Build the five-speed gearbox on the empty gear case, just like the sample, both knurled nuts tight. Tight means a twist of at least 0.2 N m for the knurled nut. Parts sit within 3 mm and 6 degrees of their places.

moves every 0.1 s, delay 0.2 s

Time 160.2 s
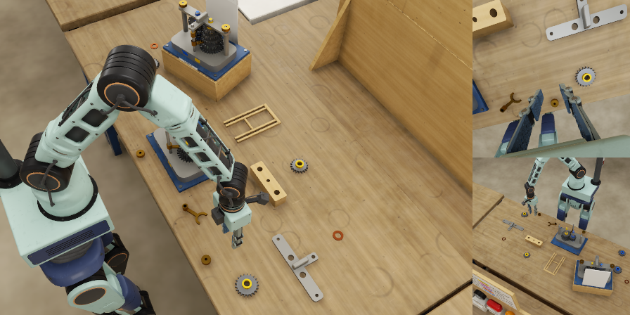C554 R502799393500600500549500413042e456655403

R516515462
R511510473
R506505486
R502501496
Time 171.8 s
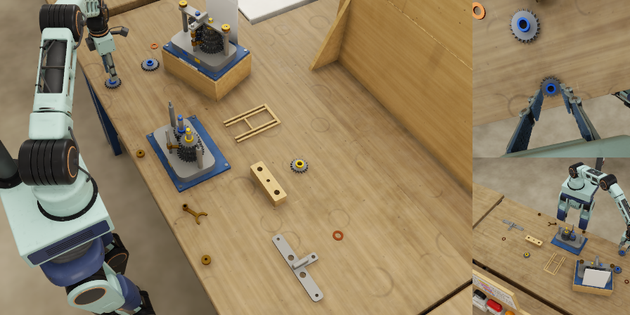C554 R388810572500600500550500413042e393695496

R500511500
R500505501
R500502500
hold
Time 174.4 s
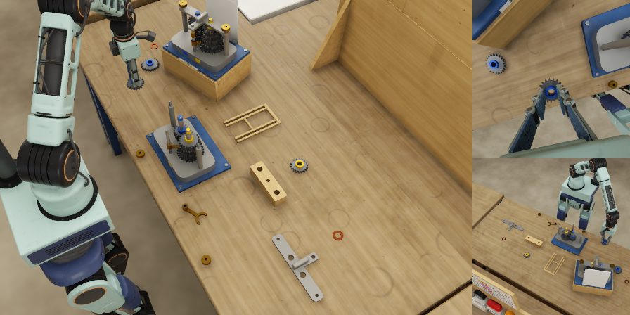C554 R420786542500600501544501410026e409658473

R535474468499502500500
R536477467499503500500
R537482466
R537488466499502500500
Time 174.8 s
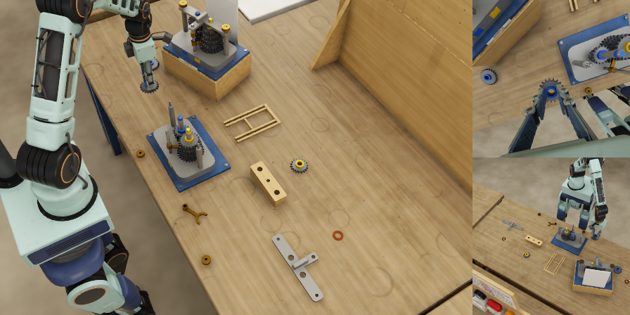C554 R435775528500600500541501409026e414649461

R537494466500502500500
R530498472500502500500
R522500479
R512500489499501499500
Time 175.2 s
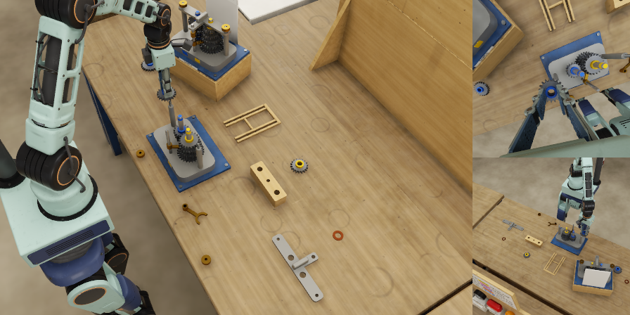C554 R453771511499600501538501407026e419646452

hold
hold
hold
R503501489
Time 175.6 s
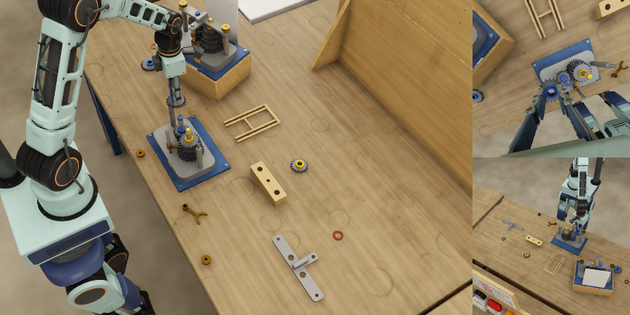C554 R456771509500600500537500407026e420645451

R506503478
R507503473
R506503477
R504505487
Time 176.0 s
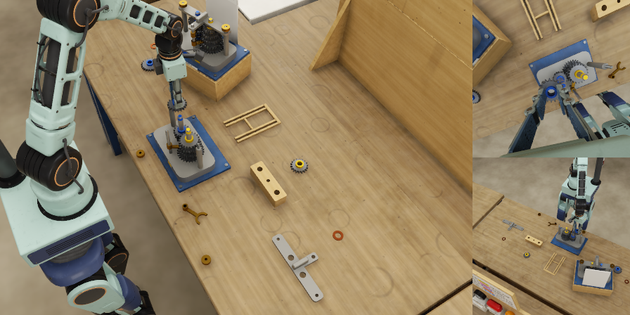C554 R457772503500600500537500407026e420644448

R501507496
R500507500
R500509500
R499516500
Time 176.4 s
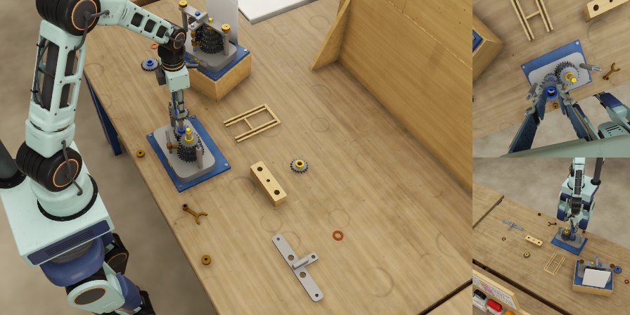C554 R459775498500600500537500407026e421644448

R499524500
R498527500
R499525500
R499518500
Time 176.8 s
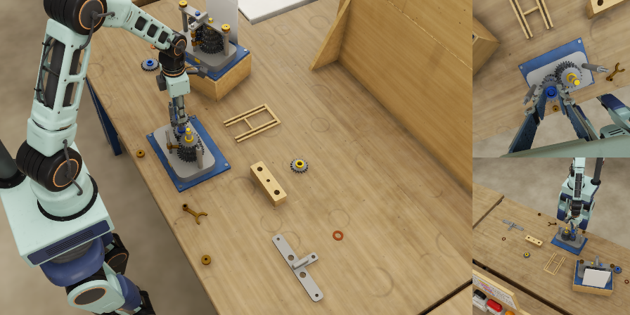C554 R458785498500600499537500407026e425648453

R500513500
R500507500
hold
hold
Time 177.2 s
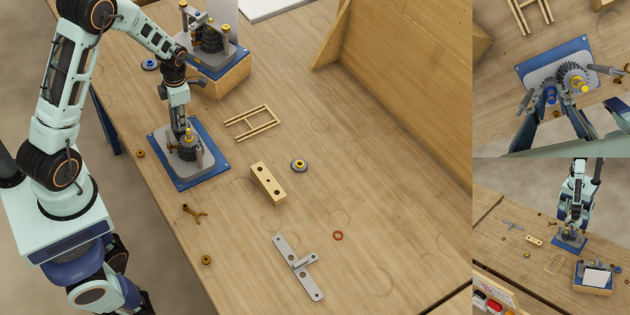C554 R458791498500600500537500407026e427651456

R500500500500500500513
hold
hold
hold
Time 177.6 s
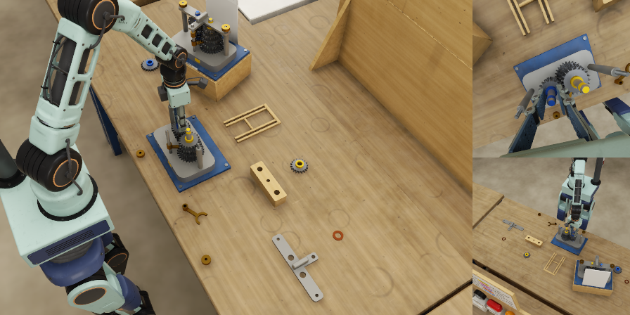C554 R458791498500600500537500407031e427651456

hold
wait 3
R500486500500500500494
R500472499500501500500
R500462489500505500500
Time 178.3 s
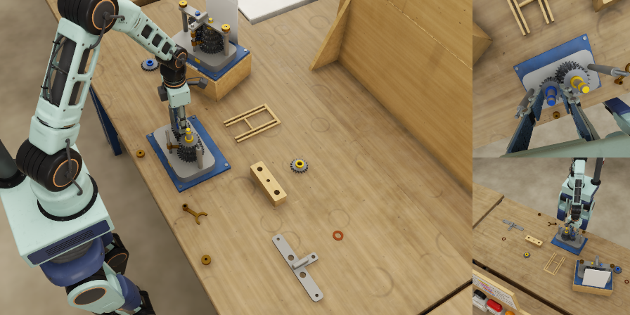C554 R458791498500600500537500407039e426649455

R501464477500511500500
R503477463500519500500
R504494451499525501500
R504507447499527501500
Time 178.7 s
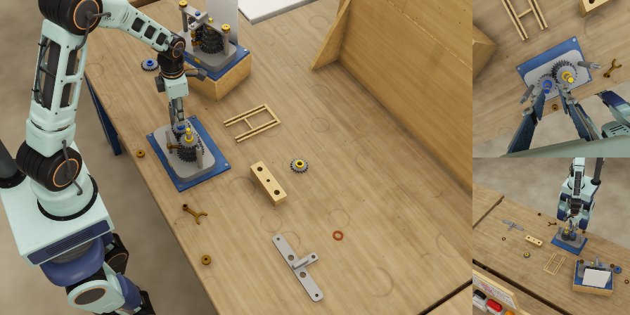C554 R459775491501600501525500403033e419641443

R505515447500528500500
R504524452499525500500
R503531456499523500500
R503535459499521500500
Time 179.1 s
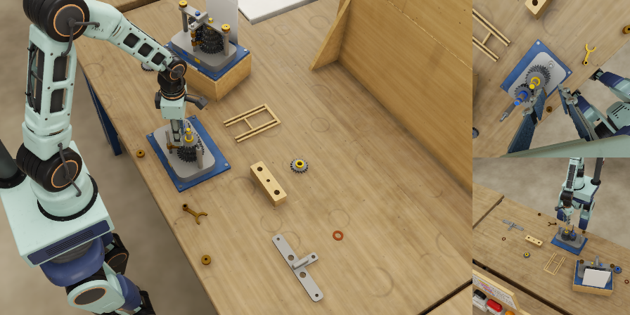C554 R461781466500600501481501402033e420639437

R503536459499521500500
R503537459500521500500
R503535462500520499500
R503528468499516499500
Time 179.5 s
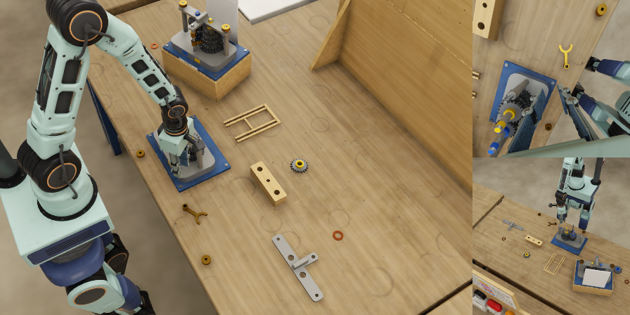C554 R462795450499600500454500411033e433645438

R502520477500512500500
R500511488500506500500
R500503496
hold
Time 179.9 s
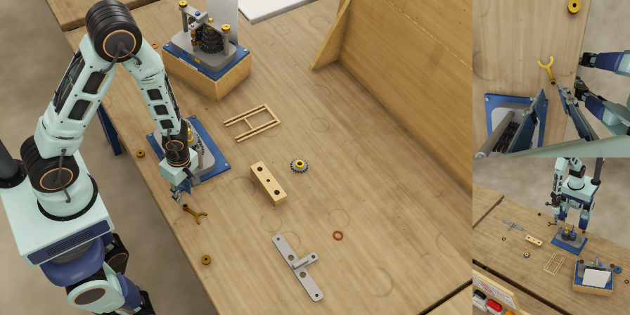C554 R463806438500600500435500424033e445650434

hold
R501509499
R501518498
R501521499
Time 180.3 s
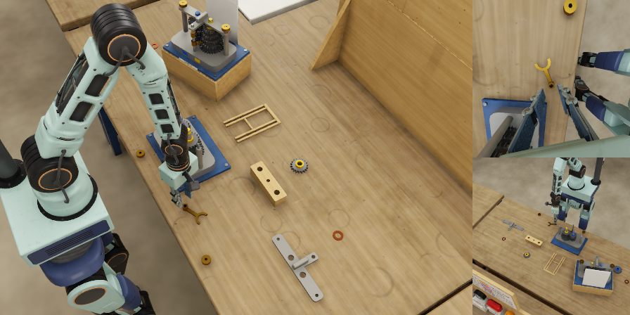C554 R463807438500600500436500424033e446651434

R500517500
R499511500
R500506500
hold
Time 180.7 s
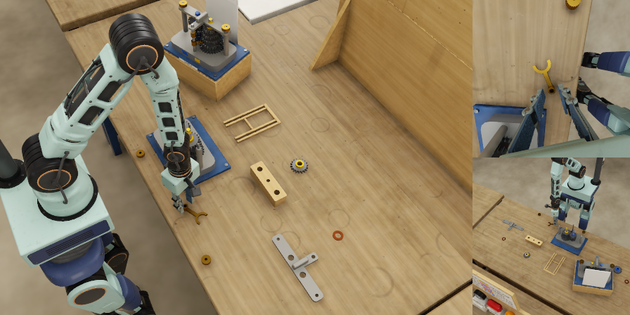C554 R463815437500600500436500424033e454658434

hold
R500500500500501500467
hold
R500500500500500500500
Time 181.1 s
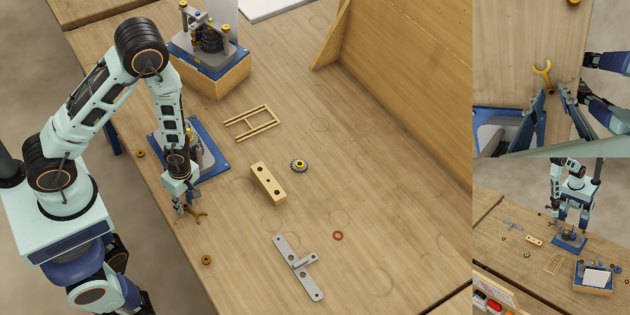C554 R463816437500600500435500424032e455658434

hold
hold
hold
hold
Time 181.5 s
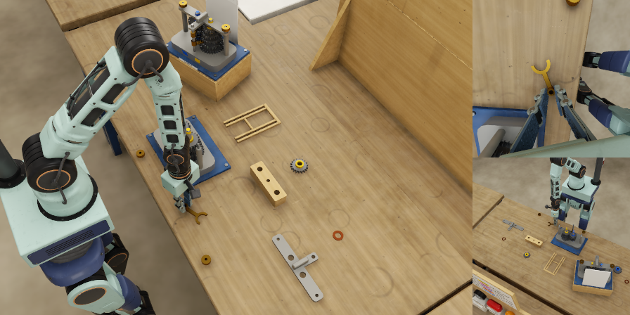C554 R463816437500600500435500424017e455658434

hold
R500487501500498500500
R499474505500495500500
R497463512500489500500
R495458519500482500500
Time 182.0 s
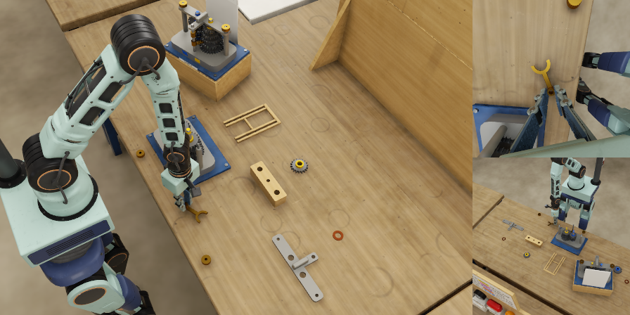C554 R463810438500600500438500422017e449653434

R495456522499478500500
R495456524499477500500
R495456525500477500500
R495456525500475501500
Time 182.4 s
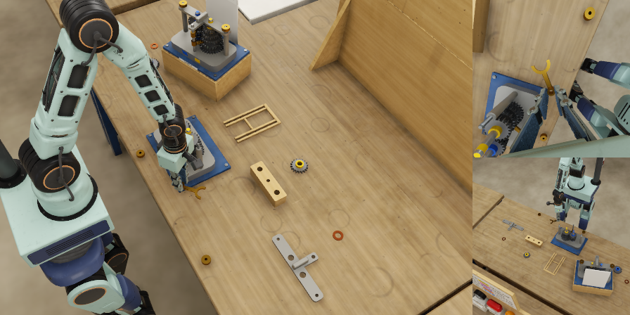C554 R461789449501600500468500405017e427641435

R493461528500472501500
R493466535500467500500
R492479540500462500500
R491492542500460501500
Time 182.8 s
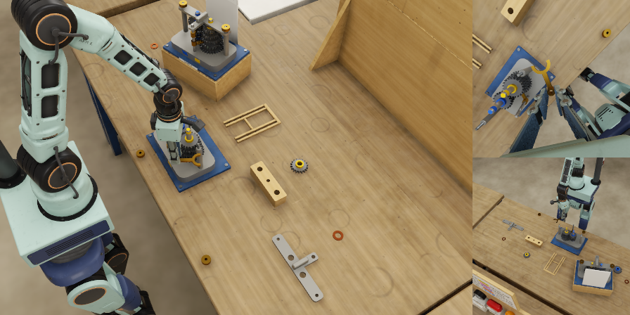C554 R458774460501600500506500400017e413635428

R491500543500459501500
R491501543500460501500
R493501535501467500500
R495501525501476500500
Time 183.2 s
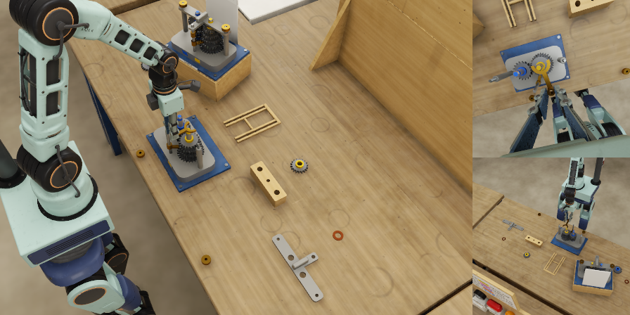C554 R454772478500600499562499421017e416637434

R497501512501488500500
R499500504
R500500501501500500500
hold
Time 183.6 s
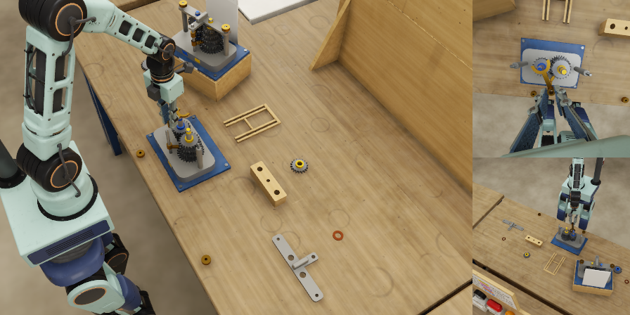C554 R453772485500600500578500437017e417638437

R499500499
R494503497500500500500
R489506495500499500500
R491507496
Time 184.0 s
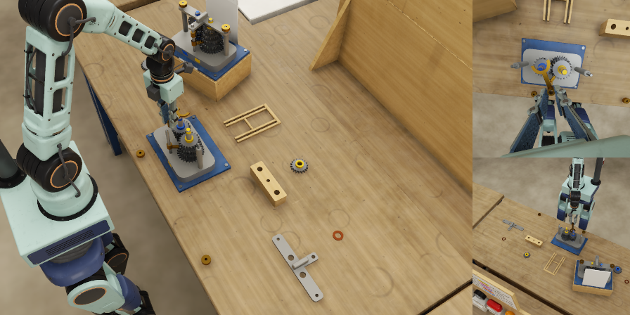C554 R452773485500600500578500437017e417638437

R497507499
R500508500
R500509500
R499513500
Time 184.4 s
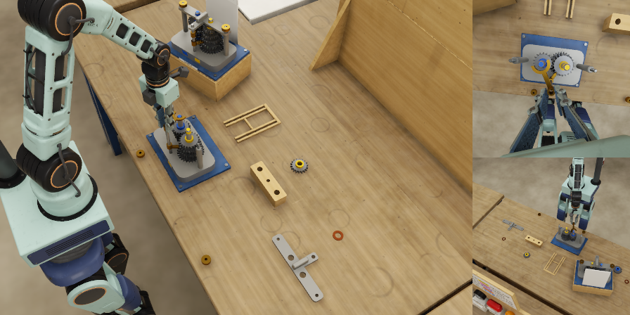C554 R449776484500600500578500438017e417639438

R499518500
R500520500
R500517500
R500512500
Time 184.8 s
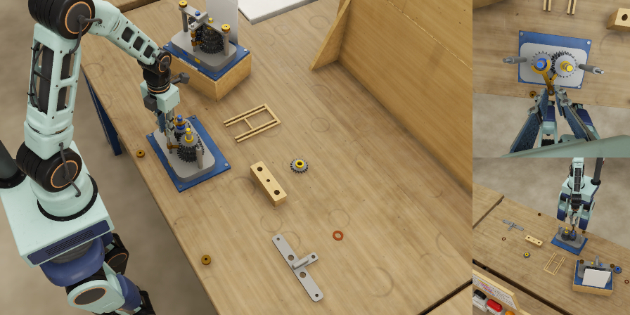C554 R449784484500600500578500438017e421642443

R500509500
R500507501
R500505501
hold
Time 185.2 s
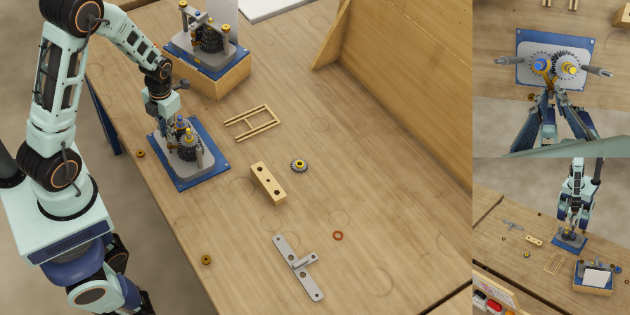C554 R449788484500600500578500438017e423644446

R500501500
hold
R500500500
R500500500500500500513
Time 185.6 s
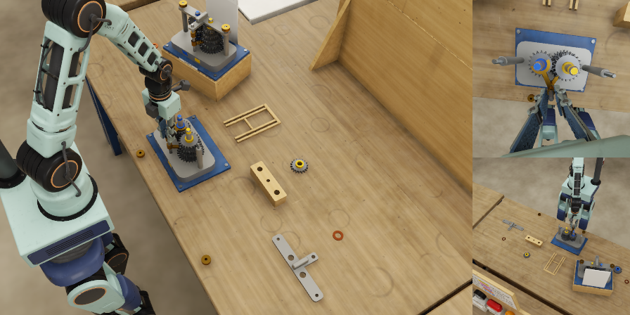C554 R449789484500600500578500438017e423644446

hold
hold
hold
hold
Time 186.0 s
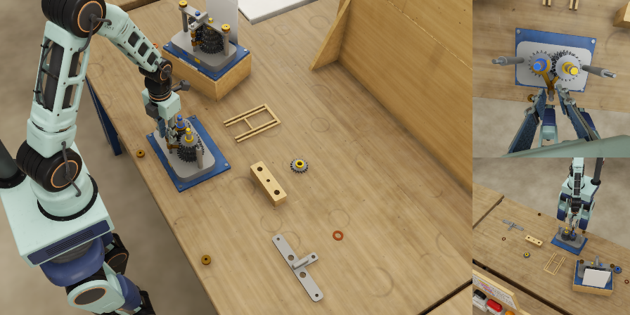C554 R449789484500600500578500438030e423644446

hold
R500492500
R500482500
R500474500
R500471500
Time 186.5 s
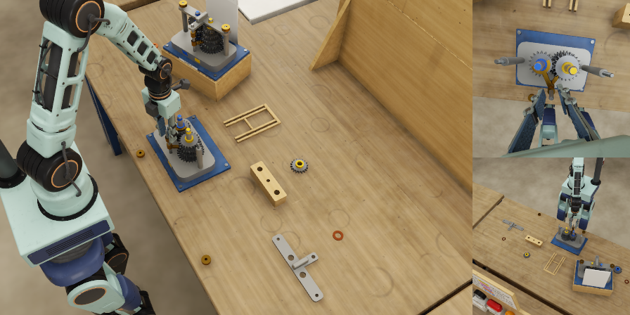C554 R449785484500600500578500438030e421642444

R500474500
R500481500
R500490501
hold
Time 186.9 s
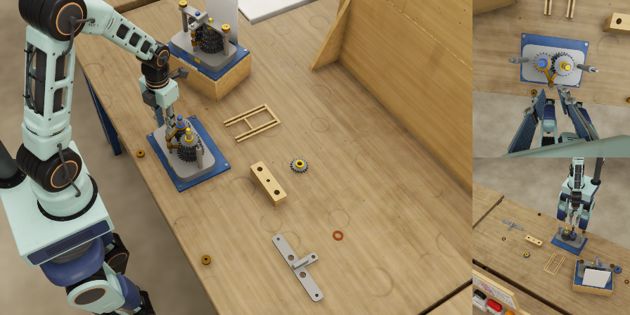C554 R449774484500600500578500438030e416638437

hold
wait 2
B501503500
B503508500
B505515500
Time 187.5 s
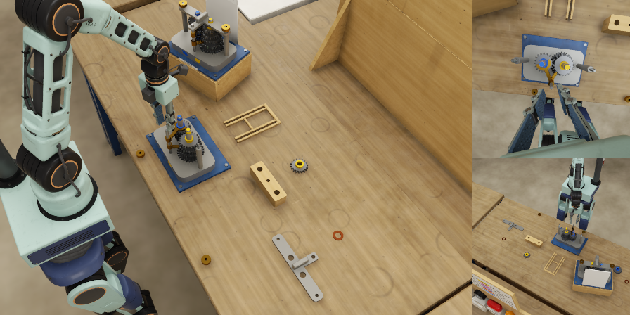C554 R449774484500600500578500438030e416638437

B507520500
B508525500
B509529500
B510532500
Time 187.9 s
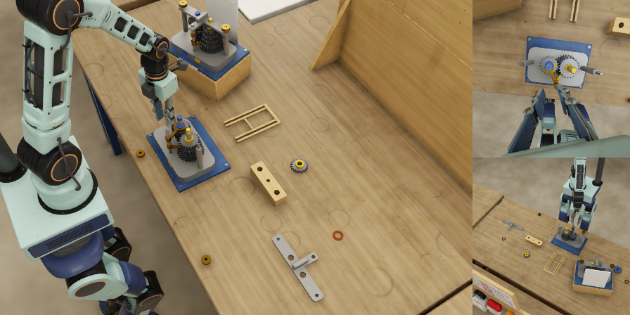C554 R448774491500600500578500438030e414638445

R500500500 B511534499
B512536499
B512536500
B512535500
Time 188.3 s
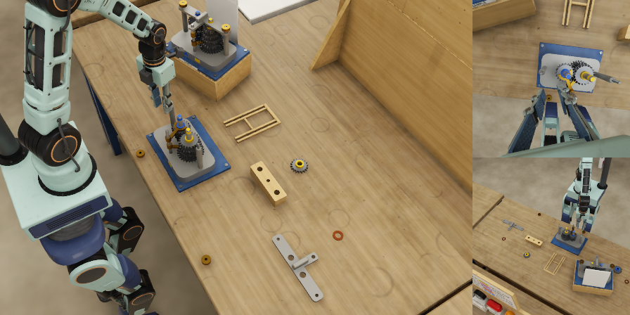C554 R445774506500600500578500438030e411638460

B511533500
B509529500
B508526500
B507521500
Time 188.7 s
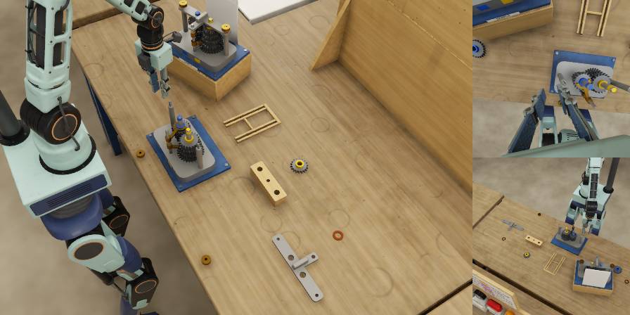C554 R442774521500600500578500438030e408638475

B505516500
B503510500
B502505500
hold
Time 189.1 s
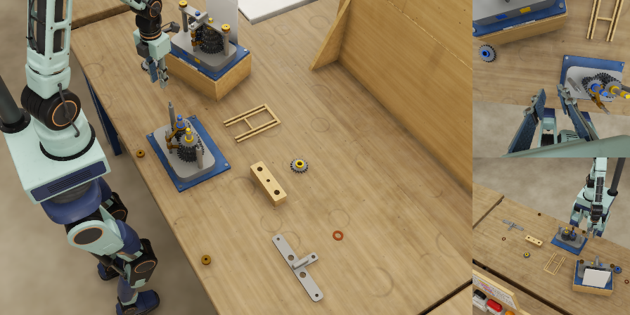C554 R440774530500600500578500438030e406638483

hold
hold
hold
hold
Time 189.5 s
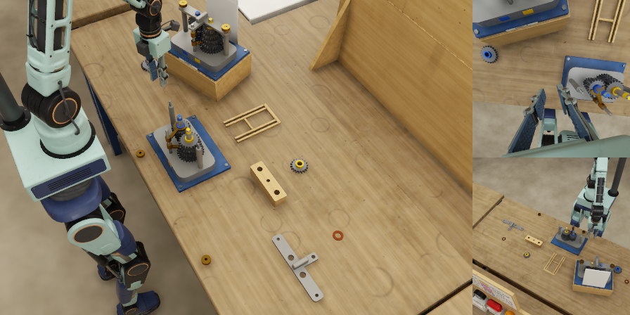C554 R440774530500600500578500438030e407638483

R512503494500501500512
R525507488500502500500
R537511483500504500500
R544512480500505500500
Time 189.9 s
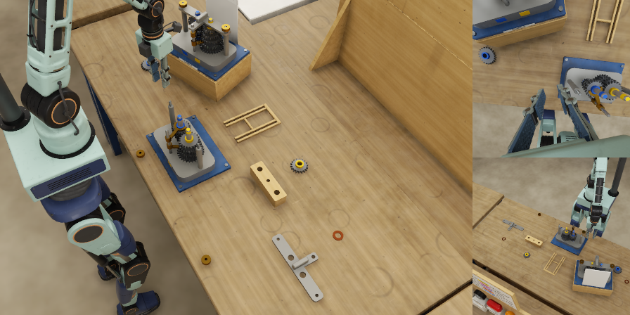C554 R445775528500600500577500437040e409639483

R547513478500505500500
R547513478500504500500
R547513477500504499500
R547513478500505499500
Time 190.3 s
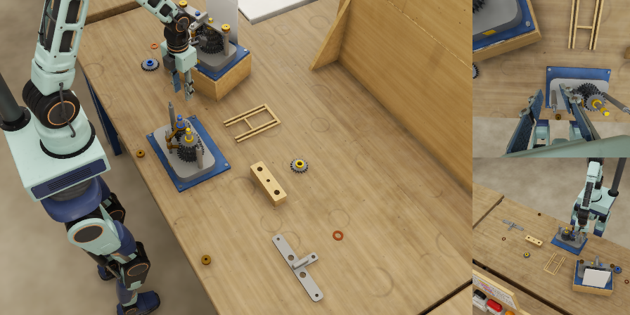C554 R465781519499600500573500431042e421643484

R548513478500505499500
R547513478500504499500
R547513477500504499500
R548514477500505499500
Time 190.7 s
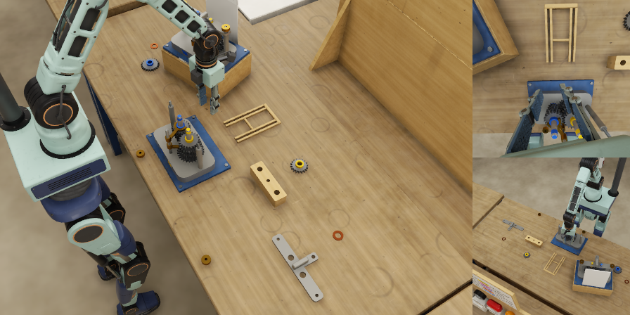C554 R486786509500600500568500427042e434650483

R547513478500505499500
R547513478500505499500
R548513478501504499500
R547514478501504499500
